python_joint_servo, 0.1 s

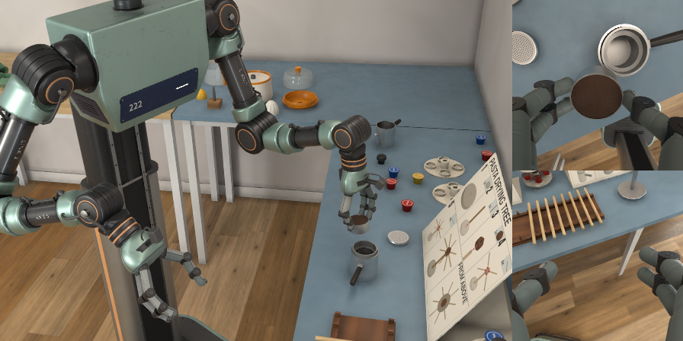R joints -22 32 136 20 -59 103, 460 -262 235, 75 15 -64, 20 -98 0, 83, tips 0 -51 145, 12 50 147, -12 50 147. L joints 12 7 101 6 -105 91, 497 272 132, 12 1 -99, 0 -100 -1, 46, tips 0 32 145, 12 -31 146, -12 -31 147. Torso joints 829. Base. Camera 1151 -767 999, -60 62 -51, 74 67 -4
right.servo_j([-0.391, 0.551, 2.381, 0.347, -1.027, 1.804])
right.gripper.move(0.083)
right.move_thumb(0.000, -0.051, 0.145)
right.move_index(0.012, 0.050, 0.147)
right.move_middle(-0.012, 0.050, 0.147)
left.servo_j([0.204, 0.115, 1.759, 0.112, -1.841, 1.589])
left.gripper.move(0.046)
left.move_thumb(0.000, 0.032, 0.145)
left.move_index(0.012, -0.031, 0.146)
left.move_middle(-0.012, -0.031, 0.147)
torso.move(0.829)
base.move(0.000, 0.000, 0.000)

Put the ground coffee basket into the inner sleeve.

right.servo_j([-0.391, 0.552, 2.380, 0.347, -1.027, 1.805])
right.gripper.move(0.084)
left.servo_j([0.217, 0.028, 1.742, 0.031, -1.833, 1.591])
left.gripper.move(0.032)
left.move_thumb(0.000, 0.021, 0.143)
left.move_index(0.012, -0.023, 0.145)
left.move_middle(-0.012, -0.023, 0.145)
